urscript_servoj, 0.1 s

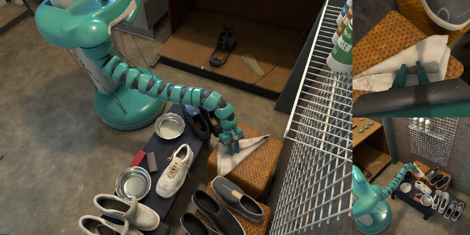R joints 1 26 -3 7 -23 -27 -138, 896 -237 20, 41 -34 -85, -63 -78 0, 25. Torso joints 112. Camera 934 -781 1094, -31 47 -83, 88 47 -7
servoj([0.0147, 0.4482, -0.0546, 0.1254, -0.4096, -0.4782, -2.4043])
rq_move(196)
set_torso([0.112])

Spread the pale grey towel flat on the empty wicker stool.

servoj([0.0150, 0.4499, -0.0538, 0.1217, -0.4075, -0.4754, -2.4018])
rq_move(208)
